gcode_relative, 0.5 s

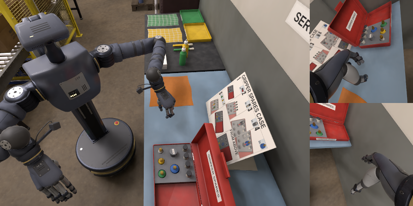R 515 -249 239, 0 0 -100, 100 0 0, 96, tips 15 -12 123, 21 106 124, 4 106 125, -13 107 122, -28 104 102. L 496 278 113, 0 0 -100, -100 7 0, 40, tips 15 -19 124, 24 -74 125, 7 -74 125, -10 -40 66, -21 -39 59. Base. Camera 878 -115 880, -48 41 -78, 69 73 -4

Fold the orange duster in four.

T1 G91 G1 X0.0 Y0.7 Z-0.2
T2 G91 G1 X-0.5 Y1.1 Z0.0 A0.0 B0.0 C0.0 S40.1
M100 (base) 27.5 3.6 15.1
